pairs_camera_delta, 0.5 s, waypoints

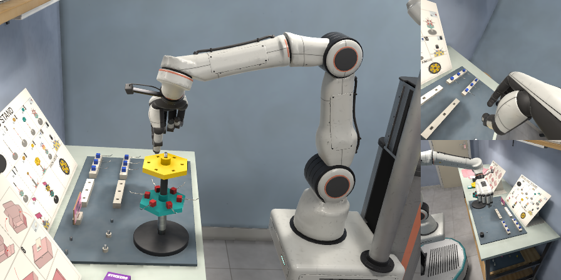R -159 10 1324, -13 90 41, -17 -43 89, 9, tips 22 43 176, 22 86 178, 9 62 105, -14 57 93, -31 55 84. Base. Camera 721, 9 -91 -40

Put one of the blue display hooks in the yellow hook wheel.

position x=-103 y=+41 z=+108 rotation rx=+0.7 ry=+5.4 rz=+0.0 grip=-1 thumb thumb_x=+0 thumb_y=+2 thumb_z=+0 index index_x=+0 index_y=+3 index_z=+0 middle middle_x=+0 middle_y=+0 middle_z=+0 ring ring_x=-1 ring_y=+0 ring_z=+0 little little_x=+1 little_y=+0 little_z=+0 | base forward=+0 left=+0 turn_left=+0.0
